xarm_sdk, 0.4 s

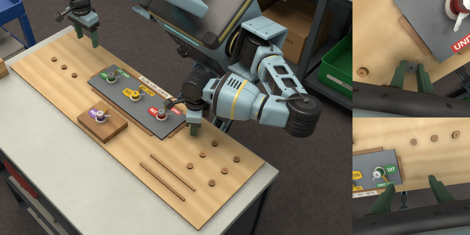R 408 -240 154, -1 0 -100, 8 -100 0, 70. L 367 243 25, 1 0 -100, -79 -62 -1, 23. Base. Camera 1026 804 1097, -46 -45 -76, -70 72 0
right.set_servo_cartesian([408.4, -240.0, 153.6, -180.0, 0.3, 4.4])
right.set_gripper_position(544)
left.set_servo_cartesian([367.0, 243.0, 25.3, -179.6, -0.4, -51.9])
left.set_gripper_position(176)
base.move(0.0, 0.0, 0.0)

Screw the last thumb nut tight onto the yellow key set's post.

left.set_servo_cartesian([370.6, 220.5, 55.5, -179.6, 0.0, -40.8])
left.set_gripper_position(149)
